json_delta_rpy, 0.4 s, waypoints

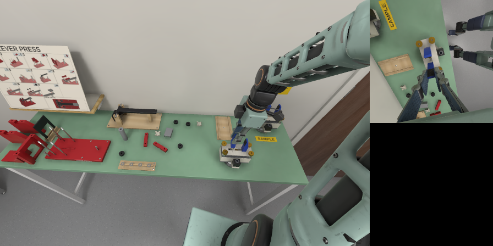R 400 62 183, -2 9 -100, -97 -23 0, 19. Base. Camera -7 157 712, 61 18 -77, 29 -96 0

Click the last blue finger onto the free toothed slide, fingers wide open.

{"arm": {"position": {"x": -3.1, "y": 3.3, "z": -4.0}, "rotation": {"roll": 0.0, "pitch": 0.5, "yaw": 0.4}, "grip": 0.08}, "base": {"forward": 0.5, "left": 0.2, "turn_left": 0.0}}
